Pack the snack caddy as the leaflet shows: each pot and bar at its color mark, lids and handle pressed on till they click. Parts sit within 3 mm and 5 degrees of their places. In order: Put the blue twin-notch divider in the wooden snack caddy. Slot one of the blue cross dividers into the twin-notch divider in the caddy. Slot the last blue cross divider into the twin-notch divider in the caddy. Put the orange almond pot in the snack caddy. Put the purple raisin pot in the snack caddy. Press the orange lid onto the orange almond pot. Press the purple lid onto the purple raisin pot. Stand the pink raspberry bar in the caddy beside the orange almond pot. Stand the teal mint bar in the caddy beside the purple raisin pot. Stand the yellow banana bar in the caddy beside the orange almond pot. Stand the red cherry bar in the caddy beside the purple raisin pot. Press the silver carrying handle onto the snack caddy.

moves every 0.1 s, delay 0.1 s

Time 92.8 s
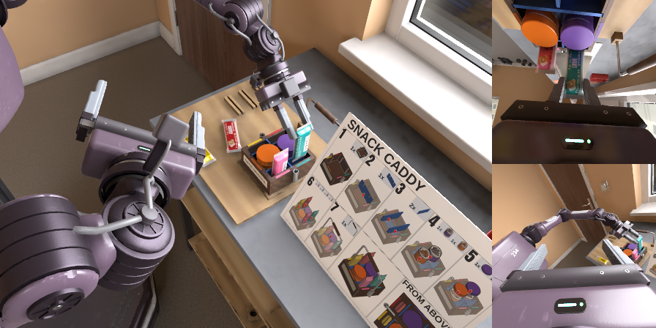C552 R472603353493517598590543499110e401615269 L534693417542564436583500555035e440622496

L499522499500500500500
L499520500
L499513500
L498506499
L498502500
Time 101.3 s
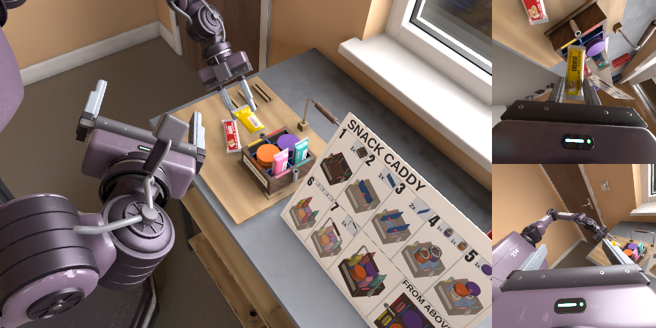C552 R472603353493517598590543499110e401616269 L504686428541566438591466525035e417611512

L514498495485479519500
L509503496488484515500
L506501497493490509500
L502500499497496504500
hold
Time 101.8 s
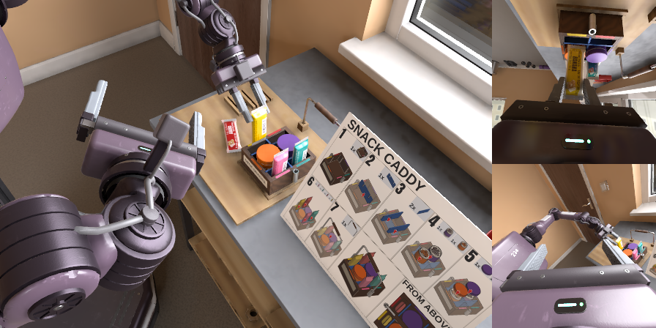C552 R472603353493517598590543499110e401616269 L510686426542564436583500555035e421612510

hold
hold
hold
L498502499500500500500
L498505499
L499509500
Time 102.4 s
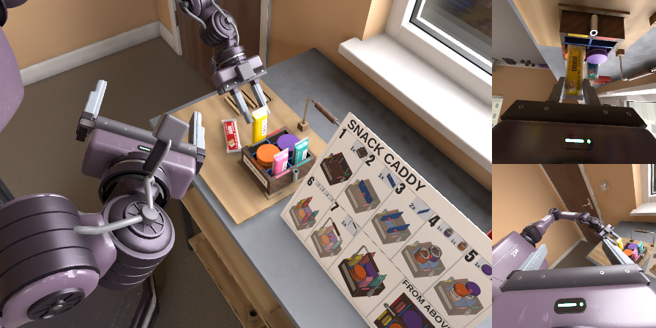C552 R472603353493517598590543499110e401616269 L510688426542564436583501555035e422613510

L499512500
L499518499
L500522498
L500522499
L499520500
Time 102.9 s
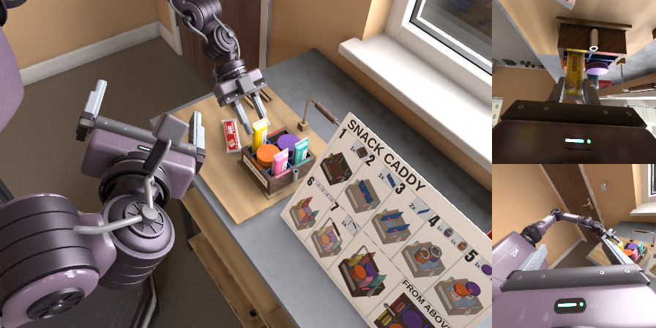C552 R472603353493517598590543499110e402616269 L510698426542564436583500555035e425616507

L498513499
L498506499
L499502500
L499500500
hold
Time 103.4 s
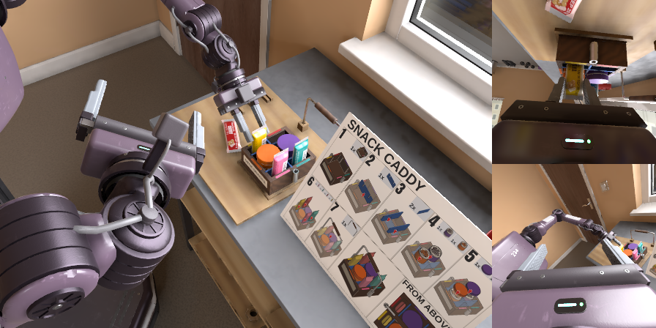C552 R472603353493517598590543499110e401616269 L510702426542564436583500555035e426617507

hold
L499500500500500500515
L499500500500500500510
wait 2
L499498499
L499498499
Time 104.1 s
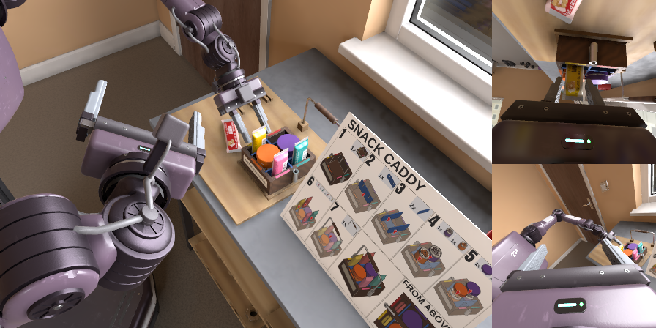C552 R472603353493517598590543499110e402616269 L510703426542564436583501555045e426617507

L499491500
L499477500
L497471503501501500500
L493475507501503501500
L489489515502507502500
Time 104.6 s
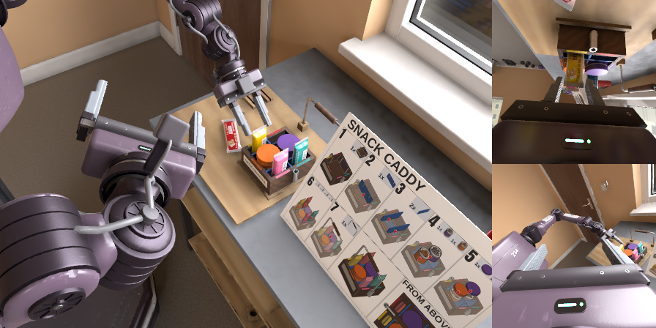C552 R472603353493517598590543499110e401616269 L509694427541565436584500554045e422614509

L484508525504511502500
L480521533505514502500
L476528536506515502500
L476530537506515502500
L476530536506515502500
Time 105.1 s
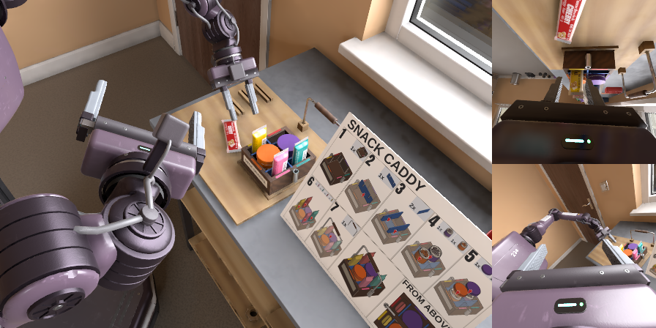C552 R472603353493517598590543499110e402616269 L499702443523572434594500533045e419613511

L479528531505513502500
L485523522504510501500
L491515513503506500500
hold
L498500500
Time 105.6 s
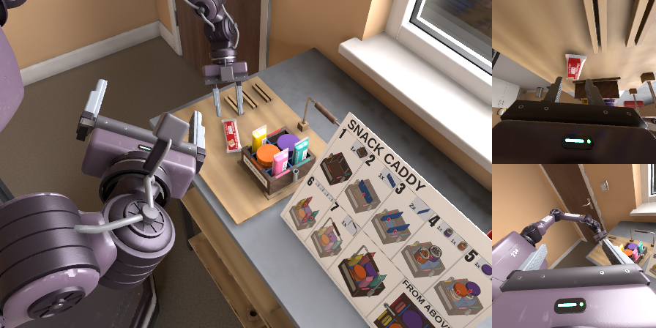C552 R472603353493517598590543499110e402616269 L492714456510576436599500515045e421615509

L499499499
hold
L500503497
L501510492e510501494
L500515492
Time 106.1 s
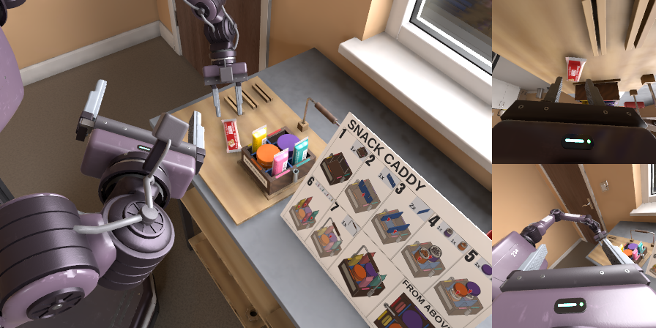C552 R472603353493517598590543499110e402615269 L492716455510577436599500515045e423615509

L500517496
L498517499
L499511499
L499505499
hold
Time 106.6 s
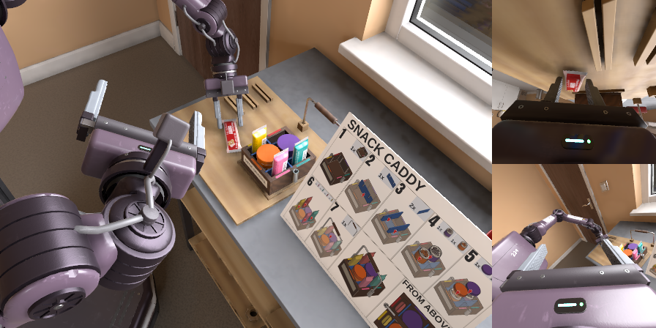C552 R472603353493517598590543499110e401615269 L492724454510577436599500515045e427618506

L499499500
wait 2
L499499500500500500460
L499499500500500500460
L499499499500500500460
hold
L499499499500500500490
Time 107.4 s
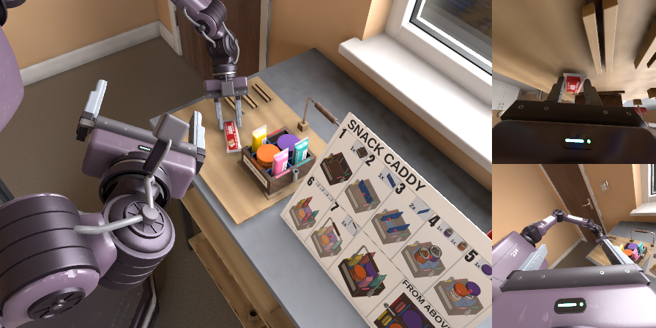C552 R472603353493517598590543499110e401615269 L492724454510577436599500515035e427618506

L499499500500500500490
L499496500500500500490
L499492499
L501482498501504496500
L504471496501510490500
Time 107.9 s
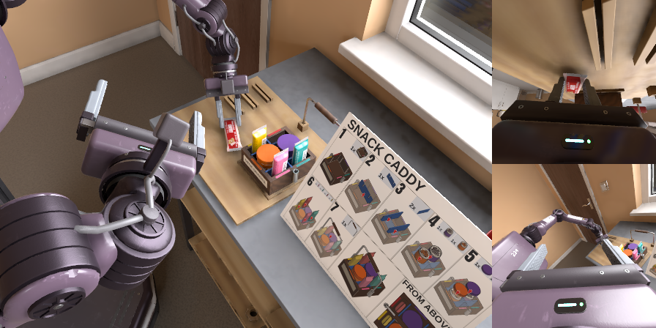C552 R472603353493517598590543499110e401615269 L492721454510577437599498513035e425617507

L508464494501516483500
L510462491502522477500
L512463490503525474500
L513467491504525473500
L513471491505524473500
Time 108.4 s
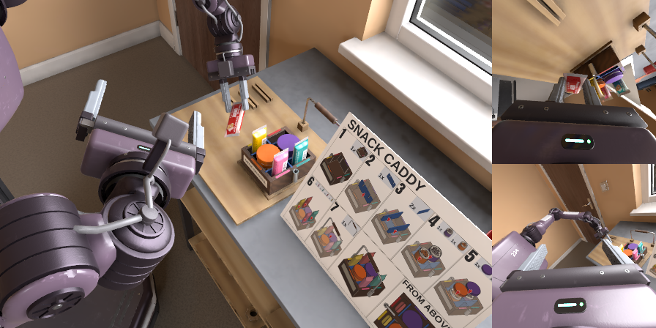C552 R472603353493517598590543499110e401615269 L499701450516574435586457473035e420612510

L513473490505524473500
L512475490506524473500
L512475491506524472500
L512474491507524472500
L513474490508523472500
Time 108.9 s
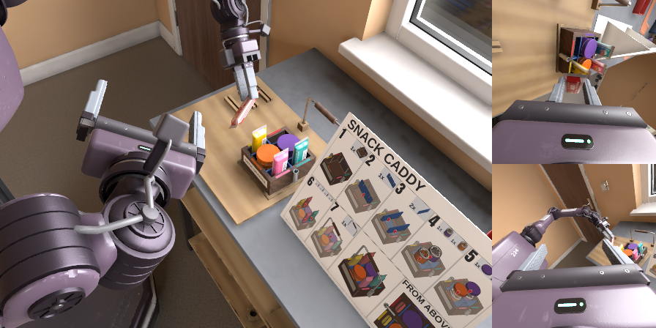C552 R472603353493517598590543499110e402615269 L507686444526571434527429434035e419610511

L513474490509523472500
L512475491509523473500
L512475491510523473500
L512475490510522472500
L512481490511522472500
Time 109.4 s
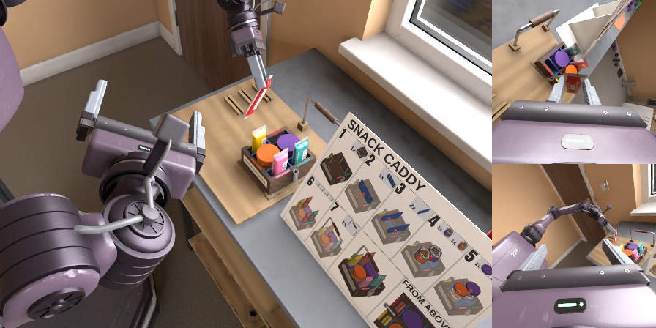C552 R472603353493517598590543499110e401615269 L514674440533568434466443425035e420609510

L513491491512522472500
L513506492513521472500
L512524492513521473500
L510532492512518477500e516503492
L507531495509512483500
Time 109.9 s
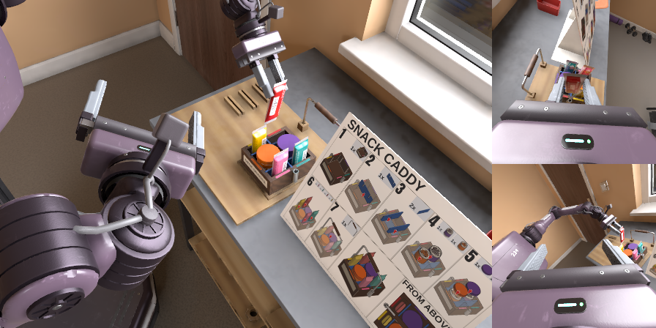C552 R472603353493517598590543499110e401615269 L521681435540565436421489440035e425610508

L503520497505507490500
L499509499502502496500
hold
L498499500500500500500
hold
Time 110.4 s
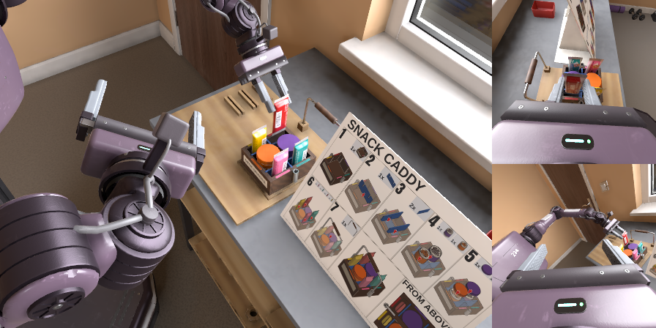C552 R472603353493517598590543499110e401616269 L522686435543564436417500444035e427611507

hold
L499502499
L499505499
L499508499
L499511500
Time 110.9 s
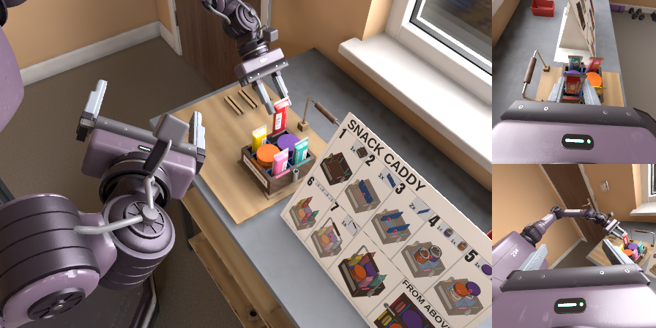C552 R472603353493517598590543499110e401615269 L523689434542564436417500445035e428612506

L498513500
L498511500
L498506500
L499501499
L499499499
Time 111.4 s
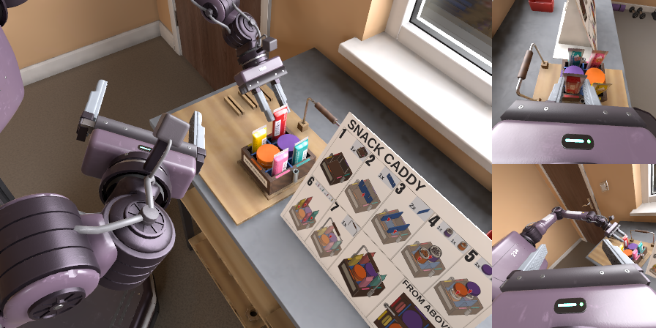C552 R472603353493517598590543499110e401615269 L522694434542564436417500445035e429613505

hold
hold
hold
L499498500
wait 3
L499504499
L499510498
L499516498
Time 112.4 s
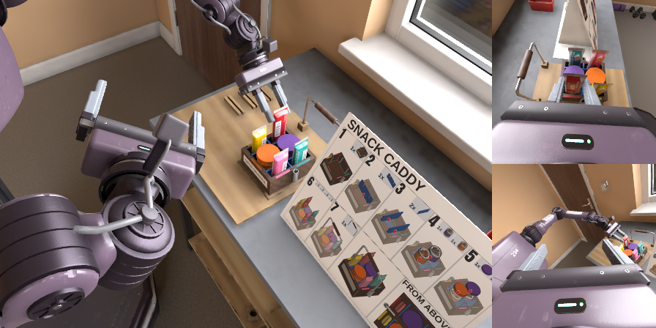C552 R472603353493517598590543499110e401615269 L523696434542564436417500445035e430614505

L499517499
L499513500
L499506500
hold
hold
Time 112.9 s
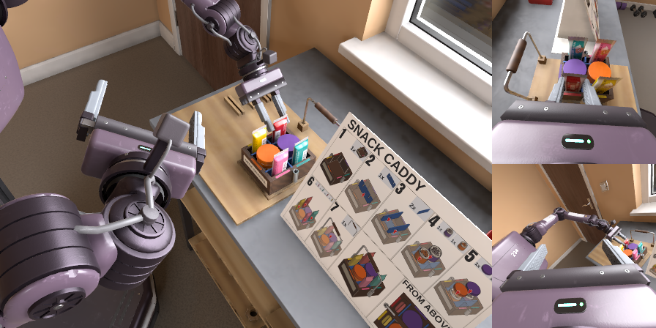C552 R472603353493517598590543499110e401615269 L523702434542564436417500445035e432616503

hold
L499499499500500500515
L499499499500500500510
hold
hold
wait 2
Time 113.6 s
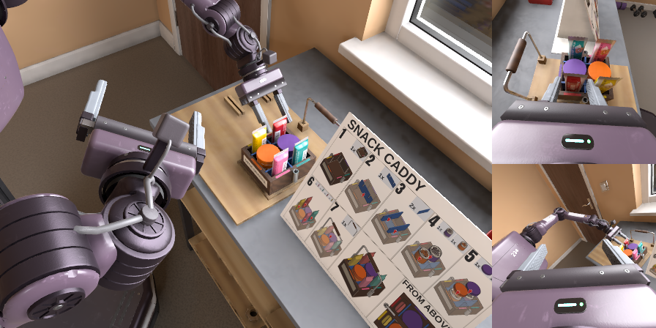C552 R472603353493517598590543499110e401615269 L523702434542564436417500445045e432616503

hold
hold
L499490500
L499474500
L502464501501500500500
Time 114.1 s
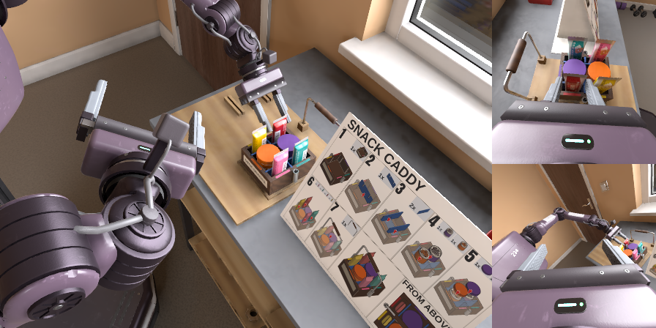C552 R472603353493517598590543499110e401615269 L523699434542564436417499445045e430614504

L507463502502501501500
L520472504504501503500
L536484508507500505500e533491478
L545492511509500506500
L549494513510500506500
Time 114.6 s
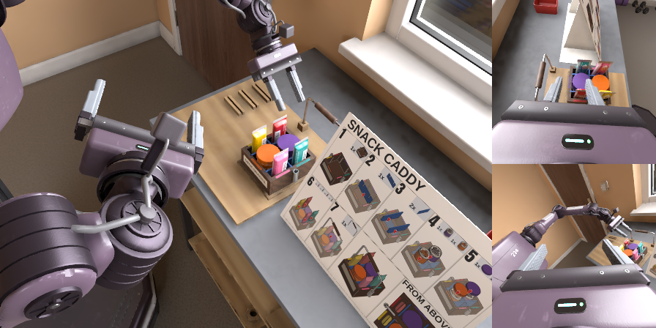C552 R472603353493517598590543499110e402616269 L535685437538571441416499445045e440609497

L540500510508500505500
L525505506506500503500
L512507504
hold
L499500501
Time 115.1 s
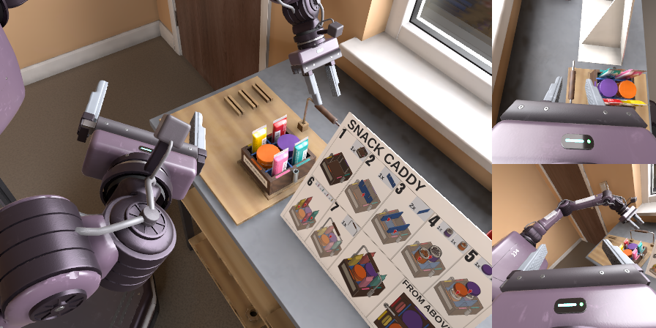C552 R472603353493517598590543499110e401616269 L551687442533580449416500445045e453609483

hold
hold
hold
hold
L498500499
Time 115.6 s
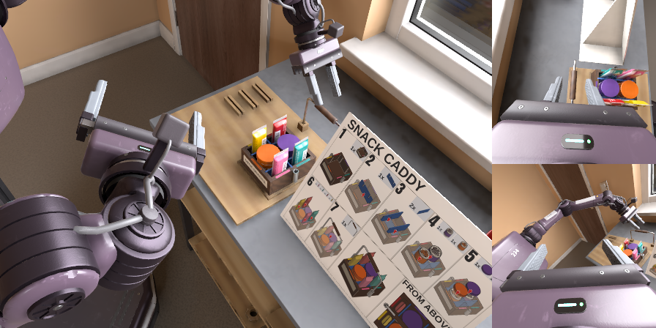C552 R472603353493517598590543499110e401616269 L551687442533580449416500445045e453609483

hold
hold
hold
L500506495
L502514492
L502524494
